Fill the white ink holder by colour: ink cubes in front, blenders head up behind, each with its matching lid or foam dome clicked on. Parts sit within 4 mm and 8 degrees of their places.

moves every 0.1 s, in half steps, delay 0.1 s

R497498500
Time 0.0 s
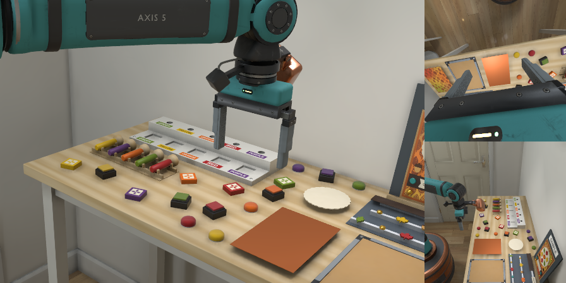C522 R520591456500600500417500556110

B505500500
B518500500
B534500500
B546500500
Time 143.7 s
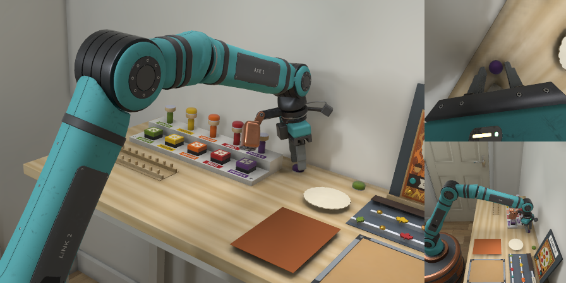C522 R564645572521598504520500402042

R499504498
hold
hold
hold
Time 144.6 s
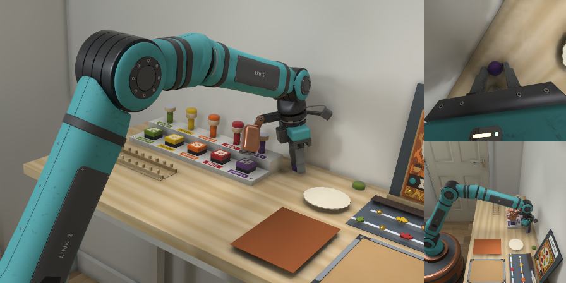C522 R564647572521598504520500402036

R497498500500500500494
hold
R497490500
R497478500500500500494
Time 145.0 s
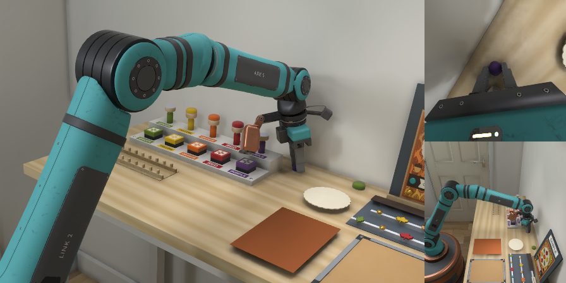C522 R564647572520598504520500402028

R490454500
R477426502500502500500
R457404502500504500494
R436390505500506500500
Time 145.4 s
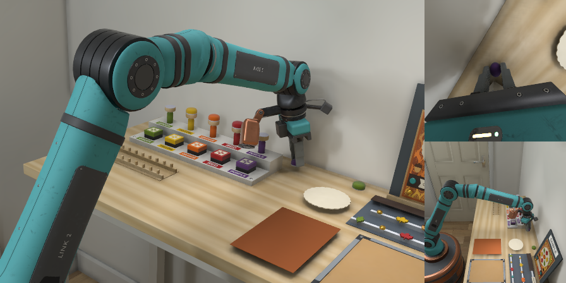C522 R563642572520598504520500402024

R418390507500506500500
R405392506500506500500
R396404508500506500494
R392418508
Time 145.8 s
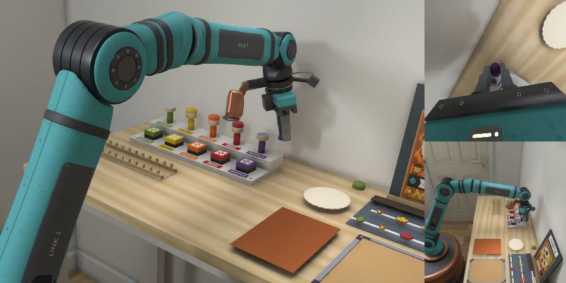C522 R551624573521598503517500401021

R409450508500504500500
R438488504500502500504
R470516503501502502500
R489522498
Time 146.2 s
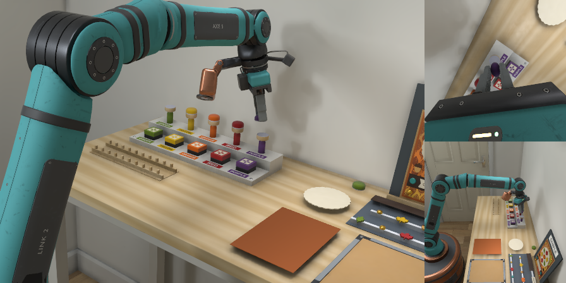C522 R536615574521598503514500401020

hold
hold
R499498498
hold
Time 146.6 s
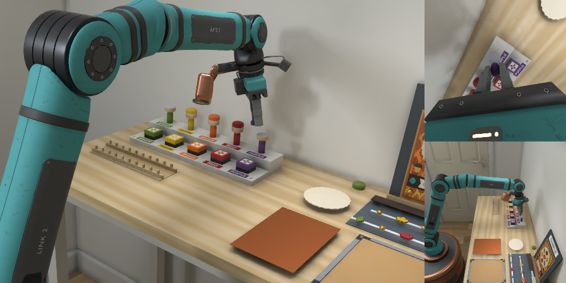C522 R535618574520598503514500401019

hold
R510502500
R521508502
R527516502
R524522502
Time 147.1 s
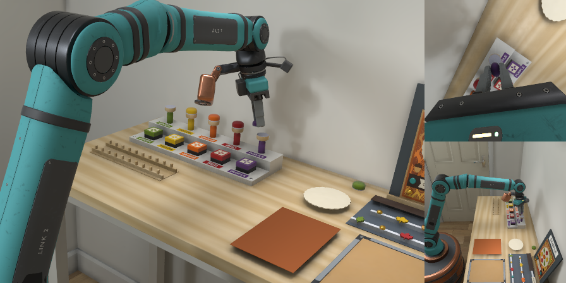C522 R537619575520598503514500401019

R513526500
R504526499
R502522499
R499518498
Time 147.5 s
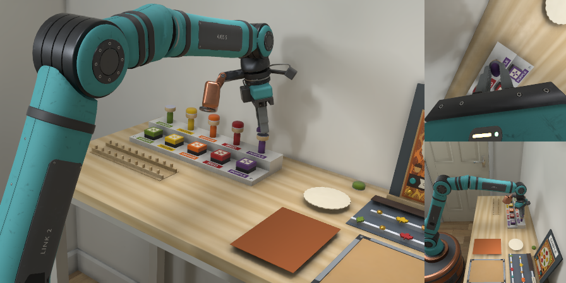C522 R539623575520598503514500401019

R499514498
hold
R499502498
R499494498
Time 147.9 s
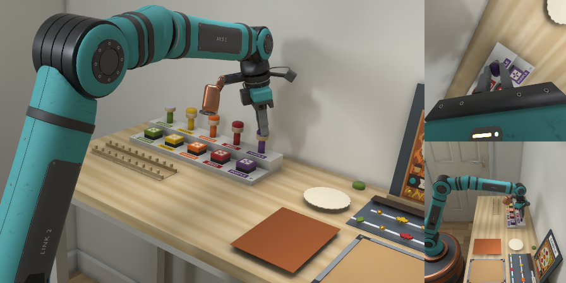C522 R539624575521598504514501401019

R499486498
R499480498
R499480498
hold
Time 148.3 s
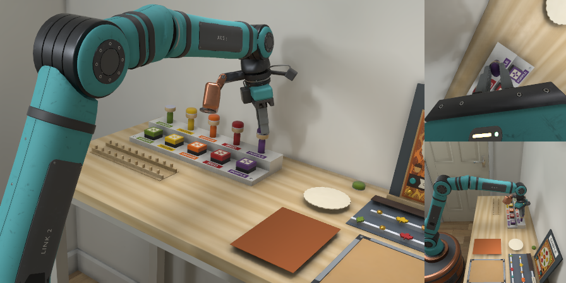C522 R539623575520598503514500401019

R497492500
hold
hold
hold
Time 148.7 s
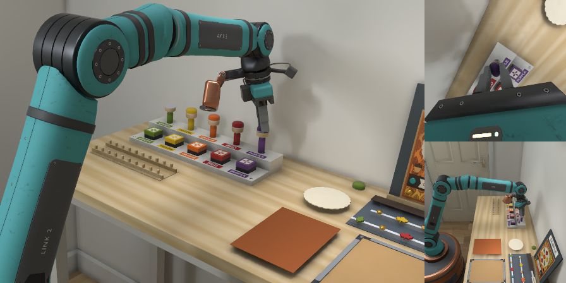C522 R539622575521598503514500401019

hold
R498496497
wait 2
R499504498
R499512498
R497516500
